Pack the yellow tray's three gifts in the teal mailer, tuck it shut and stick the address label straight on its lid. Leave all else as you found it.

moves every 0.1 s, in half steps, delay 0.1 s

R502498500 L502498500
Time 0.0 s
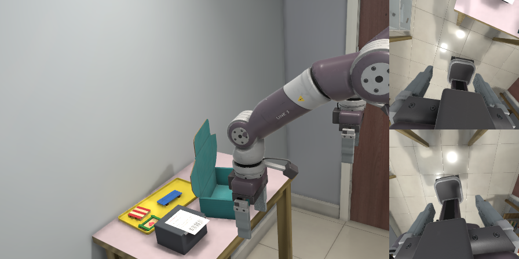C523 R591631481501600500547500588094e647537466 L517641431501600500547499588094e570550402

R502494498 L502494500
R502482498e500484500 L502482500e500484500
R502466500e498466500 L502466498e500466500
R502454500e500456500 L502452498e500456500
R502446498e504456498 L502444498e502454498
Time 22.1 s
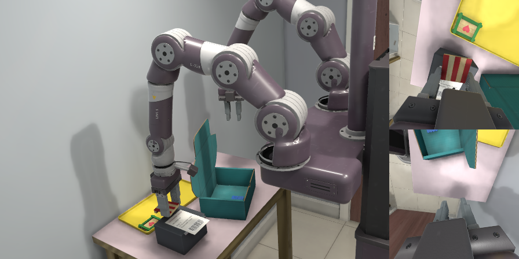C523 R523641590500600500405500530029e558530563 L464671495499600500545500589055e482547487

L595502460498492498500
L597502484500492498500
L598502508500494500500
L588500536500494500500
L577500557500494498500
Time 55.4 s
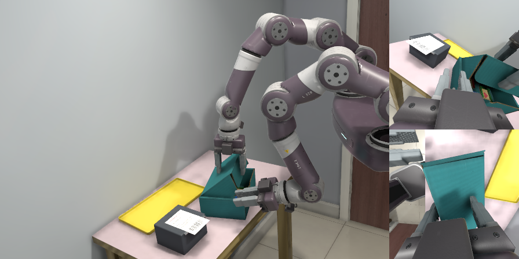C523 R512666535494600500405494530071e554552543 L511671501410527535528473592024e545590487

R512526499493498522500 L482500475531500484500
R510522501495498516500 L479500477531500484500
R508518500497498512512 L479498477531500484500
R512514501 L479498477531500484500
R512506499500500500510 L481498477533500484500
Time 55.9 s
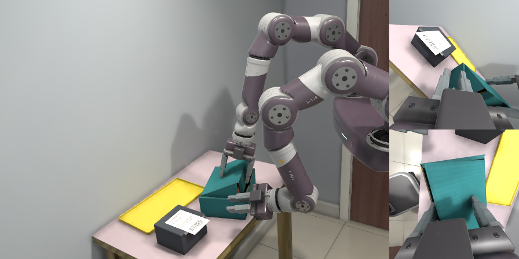C523 R515672534473596494407476528083e556553543 L505671494414528543521443579024e541588470

R516506497 L482498475533498486500
R514504495500502496500 L484498475531498486500
R516504495501502488500 L482498475531500484500
R516504495503502480500 L482498475531500484500
R516504495508502470500 L482498475531500484500
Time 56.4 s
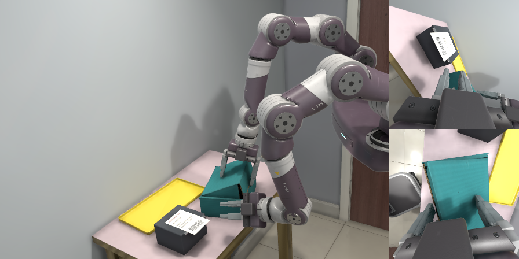C523 R516673534475597494407477529094e556553543 L500671488418526550510419558024e539588457

R514500495510504465500 L481498477531500484500
R512506495506502464500 L480498475533498484500
R510514497500500470500 L482496475533498486500
R508516499495500480500 L481496477531500486500
R506518500495500488500 L481496477531500486500
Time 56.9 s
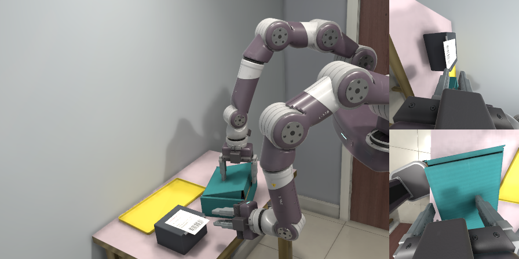C523 R518674533501600501405500530093e553557541 L494671481421522557497405531024e539590447

R504518500 L485498479527500486500
R504516500500498496500 L487498485521500489500
L492498494
L498498498
L502498500
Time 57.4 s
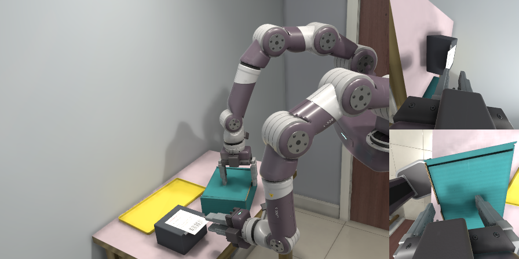C523 R519677533505600500405505530093e551560541 L490671476423517561486402511024e540592441

hold
R504502500 L500500502
R502490500 L494508508
R502476500498500498460 L485518511
R496464504498500500460 L477520515
R490458507500500500460 L477518519
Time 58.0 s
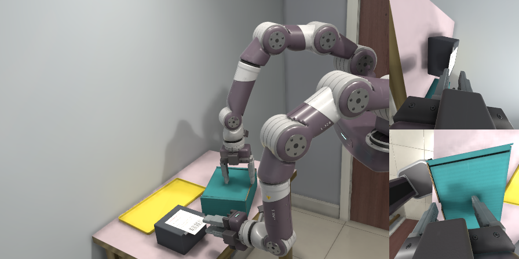C523 R519674533506600499405506530063e552559542 L487674477423517561487401511024e539595443

R479462511500500502460 L477510521
R467470514500500504469 L479504519500498500500
R459476519502500504500 L485500513
R455478521502502504500 L491500509500500500476
R457482519502502504500 L496498506
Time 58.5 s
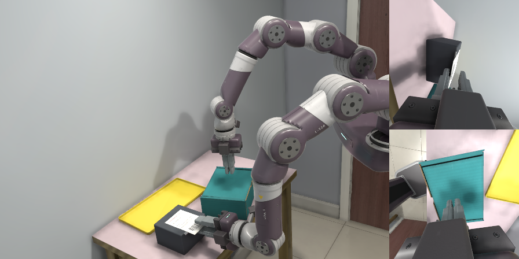C523 R510665536503600499405503530005e552555544 L481676482423517561487401511021e538598448

R459482517502500506500
R471488514
R479490509500500504500
R490494505
hold
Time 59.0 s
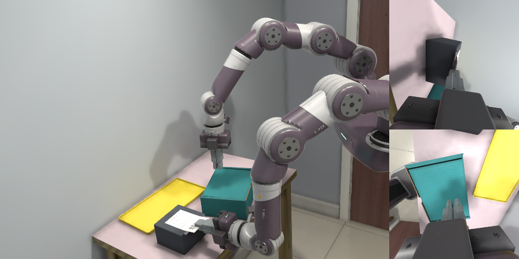C523 R501662540500600500405500531005e551556547 L481676482423517561486401510000e538598448

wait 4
R502500504
hold
hold
hold
L500482504
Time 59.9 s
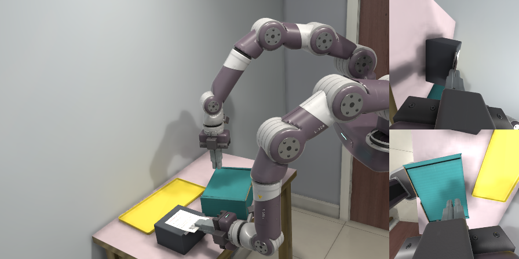C523 R501662540500600500405500531005e550556547 L481676482423517561486401510000e537598448

L498468504
L498456506
L498450506
L498448506
L498448506500500500500
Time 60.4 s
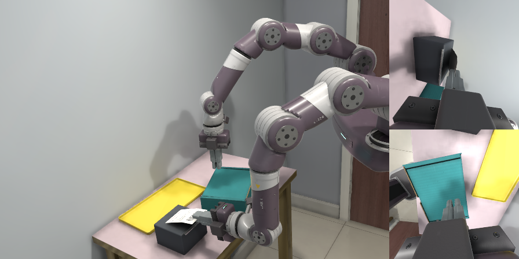C523 R501662540500600500405500531005e550556547 L480668483423517561486401511000e537590449

L501446508
L507448512500498500500
L520464529500494500500
L533482548500492502500
L546498565500488502500
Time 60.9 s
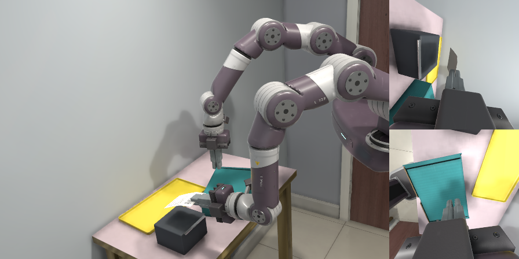C523 R501662540500600500405500531005e550556547 L481656485422518560486402511000e538577453

L553510577502486500500
L557514582500486500500
Re500502500 L559516580500486500500e509522615
L559516578500486500500
L557514578500484502500
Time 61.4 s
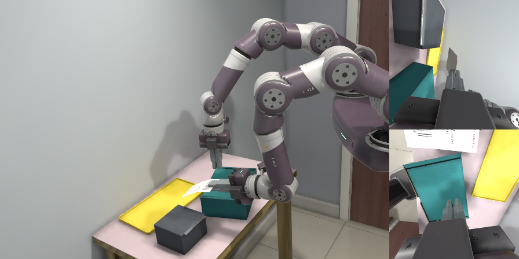C523 R501662540500600500405500531005e550556547 L495658505415518549484402509000e539579478

L559514580500484502500
L559514578502484500500
L555514576502486500500
L554514571500486500500
L545510557500488500500
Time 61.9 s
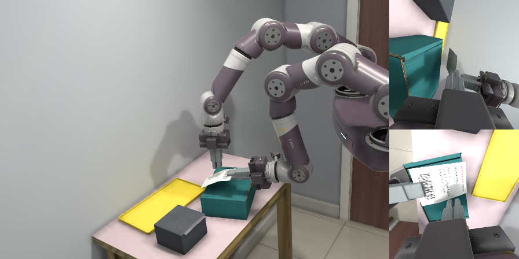C523 R501662540500600500405500531005e550556547 L510662526409517537484401506000e555585511

L532506538500492500500
L517504519500496500500
L506500504
hold
hold
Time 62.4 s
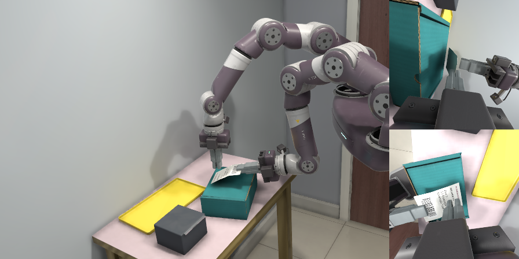C523 R501662540500600500405500531005e550557547 L517664535407517531484401505000e568586523

hold
hold
L500498498
hold
L500498498
hold
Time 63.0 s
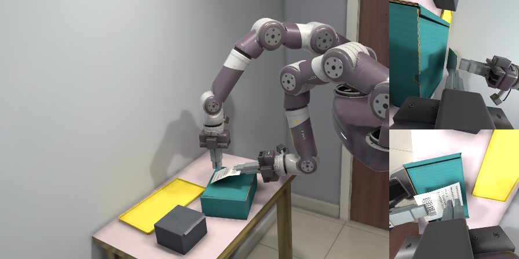C523 R501662540500600500405500531005e550556547 L517664535407517531484401505000e567586523

hold
R502512498 L504508496
R502528498 L506518494500502500500
R502540500 L506526494
R502542500 L504526496500502500500
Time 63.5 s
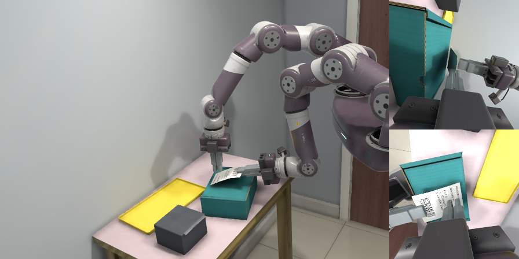C523 R501666540500600500405500531005e549559547 L517667534407517532484402505000e567588523

R502540500 L502520498
R502534498 L502512500
R502526498
R504522500
R502516500
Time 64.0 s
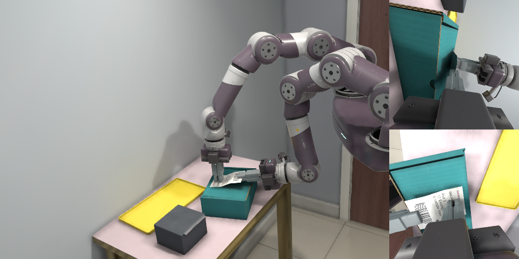C523 R501676540500600500405500531005e547566547 L518671534407517532484402506000e567593523

R502512500
hold
hold
L500500500
R502512500
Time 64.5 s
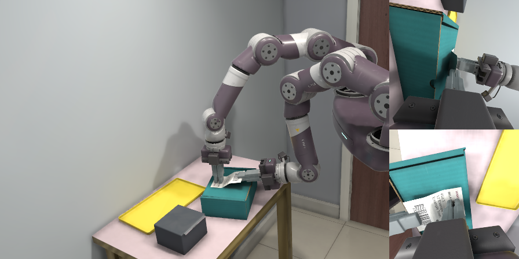C523 R501677540500600500405500531005e547568547 L518671534407518532483402506000e567593522

hold
hold
L500498500500500500513
hold
hold
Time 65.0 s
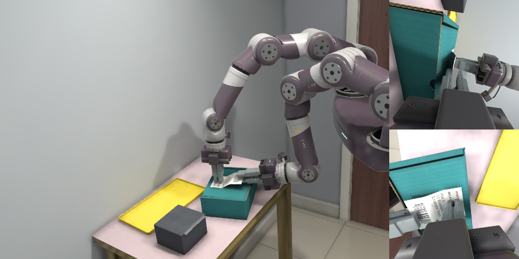C523 R501677541499600500405499531005e547568547 L518671534407517532484402506013e567593522

hold
L504498498
L512496495
L519494491
L527496486
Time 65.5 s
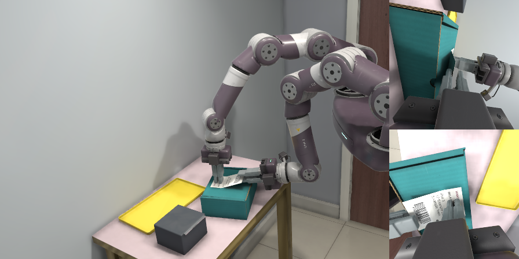C523 R501677541500600500405499531005e547568547 L518671534407517532484402505013e567593523

L527494480
L514496471
R502508498 L501498460
R502500498 L491496447
R508488497 L484490437500500500537
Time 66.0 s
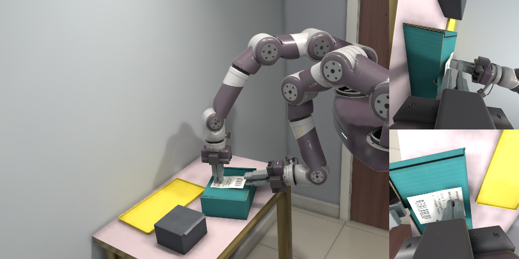C523 R501677541499600500405499531005e547568547 L522670526407518532483402506013e567594521

R520478493 L481480425
R535478488 L479472417
R545494485 L479464417
R545512485 L477462420
R525522492 L477460422
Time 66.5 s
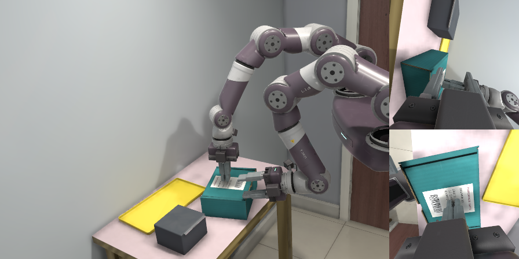C523 R509674538500600500405499531005e549562545 L516664506407518533483402506050e551590501

R508522499 L478462431
L483470447
L488480465
L493492486500500502500
L498498496
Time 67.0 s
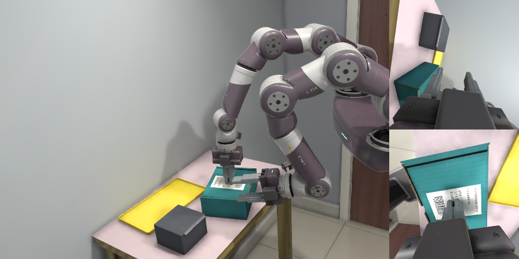C523 R510677537500600500405499531005e549563544 L511656491407518532483402506050e542582477

hold
R502502500
R502496500
R506488498
R520478495
R535480490
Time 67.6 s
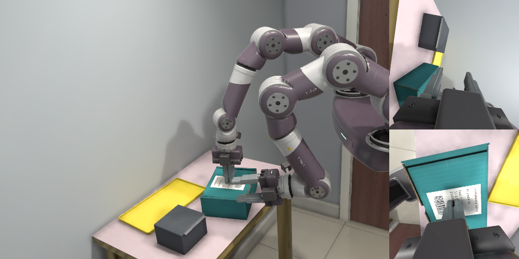C523 R511676537500600500405500531005e550562544 L511656491407517532484402506050e542582476

R547496487
R543512487
R524522494
R508522499
hold
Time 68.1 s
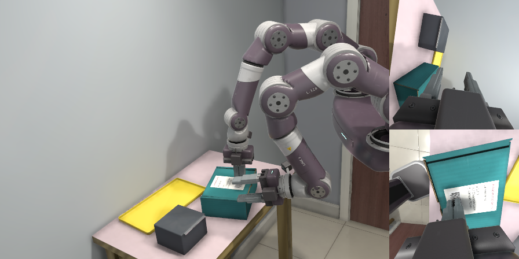C523 R519677534500600500405500531005e552559542 L511656491407517532484402506050e542582476

hold
hold
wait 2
L502500502
L500500504
hold
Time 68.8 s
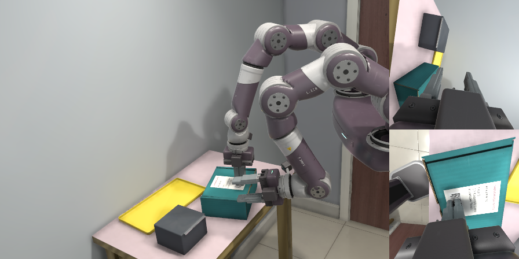C523 R519677534500600500405499531005e552559542 L511656491407517532484402506050e542582476

hold
L502498500
hold
R502492502
R504474502500500500540
R510448505500500500540
R519428509500500500540
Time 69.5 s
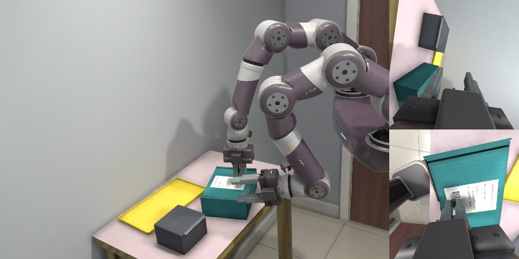C523 R520674535500600500405500531026e553557542 L511657492407517532484402506050e542582477

R529416514500500500540
R537410518500500500540
R539412520500500498513
R539418520
R531434516
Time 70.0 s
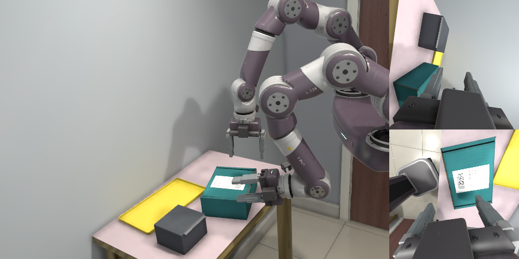C523 R528652539499600500405499531094e564538546 L511656492407517533484401506050e542582477

R523452511
R514474507
R506490502
hold
hold
